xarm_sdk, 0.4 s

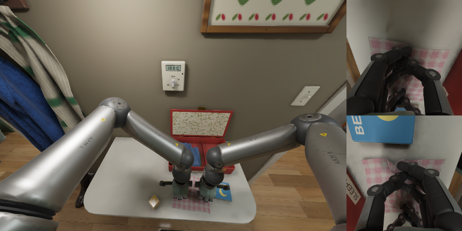R 351 -143 18, 0 0 -100, -100 0 0, 0, tips 0 -4 143, 23 -3 143, 0 8 147, -23 -6 143. L 353 -19 19, 0 0 -100, 100 -1 0, 0, tips 0 3 143, 23 5 143, 0 -7 148, -23 5 143. Base. Camera 140 3 717, 77 4 -64, 5 -100 0
right.set_servo_cartesian([351.0, -143.1, 18.1, -179.8, 0.2, -90.0])
right.set_gripper_position(0)
right.move_thumb(0.0, -3.6, 142.9)
right.move_index(23.0, -3.1, 142.7)
right.move_middle(0.0, 8.1, 146.6)
right.move_ring(-23.0, -5.8, 143.0)
left.set_servo_cartesian([352.6, -19.5, 19.1, 179.9, -0.1, 89.7])
left.set_gripper_position(0)
left.move_thumb(0.0, 2.6, 143.0)
left.move_index(23.0, 4.7, 143.0)
left.move_middle(0.0, -7.0, 147.9)
left.move_ring(-23.0, 4.7, 143.3)
base.move(0.0, 0.0, 0.0)

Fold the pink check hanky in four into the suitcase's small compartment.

right.set_servo_cartesian([350.9, -143.8, 20.7, -179.9, 0.1, -90.1])
right.move_thumb(0.0, 8.0, 136.8)
right.move_index(23.0, -3.3, 142.4)
right.move_middle(0.0, -2.7, 142.5)
right.move_ring(-23.0, -6.6, 142.6)
left.set_servo_cartesian([353.0, -19.2, 22.2, 180.0, -0.2, 89.7])
left.move_thumb(0.0, -9.1, 136.6)
left.move_index(23.0, 5.8, 142.6)
left.move_middle(0.0, 7.0, 141.9)
left.move_ring(-23.0, 6.8, 142.4)
